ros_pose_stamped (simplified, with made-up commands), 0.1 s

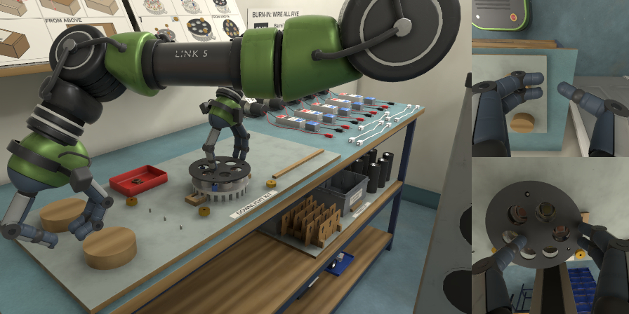R 422 -29 84, 0 -1 -100, 1 -100 1, 76, tips 0 -45 145, 12 48 147, -12 48 147. L 313 414 134, 0 0 -100, 8 100 0, 18, tips 0 18 130, 12 -17 130, -12 -17 131. Base. Camera -129 582 425, 60 -71 -38, -76 -65 0
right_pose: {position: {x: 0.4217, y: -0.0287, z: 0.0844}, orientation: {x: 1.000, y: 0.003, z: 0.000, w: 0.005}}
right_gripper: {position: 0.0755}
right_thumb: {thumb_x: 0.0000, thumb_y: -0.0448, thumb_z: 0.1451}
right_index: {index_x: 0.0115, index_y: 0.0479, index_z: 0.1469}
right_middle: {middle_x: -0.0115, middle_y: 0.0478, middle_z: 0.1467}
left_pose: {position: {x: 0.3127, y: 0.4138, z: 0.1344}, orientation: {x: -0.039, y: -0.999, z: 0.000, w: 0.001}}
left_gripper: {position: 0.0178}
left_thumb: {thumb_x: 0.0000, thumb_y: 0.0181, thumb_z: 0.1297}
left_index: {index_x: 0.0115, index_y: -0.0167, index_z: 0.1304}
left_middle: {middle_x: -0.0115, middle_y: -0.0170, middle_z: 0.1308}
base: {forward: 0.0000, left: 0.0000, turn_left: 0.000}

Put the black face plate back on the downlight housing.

right_pose: {position: {x: 0.4217, y: -0.0286, z: 0.0789}, orientation: {x: 1.000, y: 0.002, z: 0.000, w: 0.005}}
right_gripper: {position: 0.0611}
right_thumb: {thumb_x: 0.0000, thumb_y: -0.0215, thumb_z: 0.1413}
right_index: {index_x: 0.0115, index_y: 0.0283, index_z: 0.1456}
right_middle: {middle_x: -0.0115, middle_y: 0.0283, middle_z: 0.1453}
left_pose: {position: {x: 0.3126, y: 0.4137, z: 0.1345}, orientation: {x: -0.039, y: -0.999, z: 0.000, w: 0.001}}
left_gripper: {position: 0.0173}
left_thumb: {thumb_x: 0.0000, thumb_y: 0.0182, thumb_z: 0.1290}
left_index: {index_x: 0.0115, index_y: -0.0168, index_z: 0.1303}
left_middle: {middle_x: -0.0115, middle_y: -0.0171, middle_z: 0.1308}
base: {forward: 0.0001, left: 0.0001, turn_left: 0.000}
